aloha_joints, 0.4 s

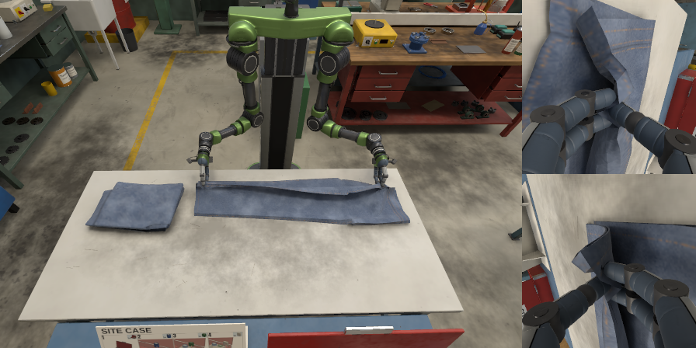R joints 48 -15 116 84 -48 102, 490 -426 70, 79 1 -61, -61 0 -79, 0, tips 0 -7 145, 12 4 147, -12 5 147. L joints 50 -8 109 84 -50 103, 513 471 71, 79 0 -61, 61 0 79, 0, tips 0 8 144, 12 -3 146, -12 -3 146. Torso joints 577. Base. Camera 1319 -174 1114, -65 3 -76, 3 100 1
[0.869, -0.139, 1.906, 1.458, -0.879, 1.795, 0.00, 0.000, 0.008, 0.144, 0.012, -0.003, 0.146, -0.012, -0.003, 0.146, 0.829, -0.269, 2.017, 1.468, -0.841, 1.772, 0.00, 0.000, -0.007, 0.145, 0.012, 0.004, 0.147, -0.012, 0.005, 0.147, 0.577, 0.000, 0.000, 0.000]

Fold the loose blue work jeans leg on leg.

[0.901, -0.165, 1.819, 1.635, -0.896, 1.596, 0.00, 0.000, -0.016, 0.129, 0.012, 0.018, 0.134, -0.012, 0.018, 0.134, 0.892, -0.310, 1.943, 1.652, -0.889, 1.571, 0.00, 0.000, 0.023, 0.127, 0.012, -0.019, 0.134, -0.012, -0.019, 0.134, 0.577, 0.000, 0.000, 0.000]
